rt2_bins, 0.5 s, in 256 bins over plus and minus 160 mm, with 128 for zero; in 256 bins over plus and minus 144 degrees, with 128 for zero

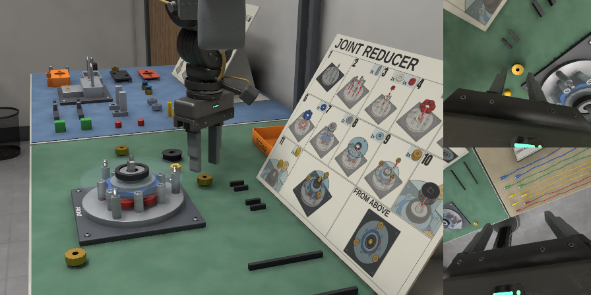R 518 -350 370, 0 0 -100, 0 -100 0, 110. L 587 242 47, 0 0 -100, -74 -68 1, 41. Base. Camera 481 -652 398, 14 93 -34, 99 -15 1

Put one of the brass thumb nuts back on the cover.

0 128 128 128 128 128 128 0 127 127 117 128 128 128 161 128 128 128
